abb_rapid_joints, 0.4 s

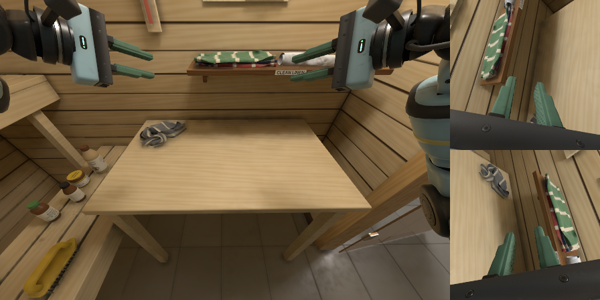R joints 98 35 -22 113 -110 82 -56, 574 -159 1177, 66 63 -40, 52 -1 85, 28. L joints 111 50 -43 110 81 -65 125, 587 172 1180, 66 -63 -40, -52 0 -85, 27. Torso joints 355. Base. Head 0 42. Camera 216 0 1262, 74 0 -67, 0 -100 0
T_ROB_R: MoveAbsJ [98.0,35.1,-22.0,112.8,-110.1,82.4,-56.1], vmax, fine, tool0;
T_ROB_R: g_MoveTo 27.6;
T_ROB_L: MoveAbsJ [110.5,49.6,-42.8,109.5,81.2,-64.9,125.0], vmax, fine, tool0;
T_ROB_L: g_MoveTo 27.4;
Set_torso [354.9];
Set_base [0.0,0.0,0.0];
Set_head [-0.1,42.0];

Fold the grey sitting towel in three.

T_ROB_L: MoveAbsJ [109.2,51.0,-42.4,109.7,81.6,-64.9,127.2], vmax, fine, tool0;
Set_base [-0.2,0.1,0.0];
Set_head [-0.2,41.9];
